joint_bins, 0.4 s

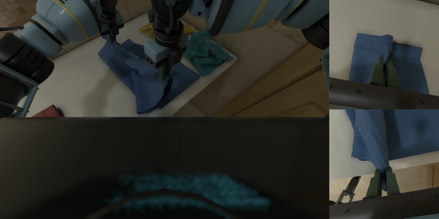R joints 126 16 -91 103 -79 87 -134, 430 0 951, -6 6 -100, 65 -76 -9, 11. L joints 106 22 -73 60 51 -92 74, 702 257 880, 26 29 -92, 65 -76 -6, 6. Torso joints 382. Base. Head 0 69. Camera 179 -1 1258, 36 0 -93, 0 -100 0

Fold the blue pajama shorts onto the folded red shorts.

128 128 128 128 128 128 128 13 123 147 131 155 129 122 133 17 128 142 111 128 128 128
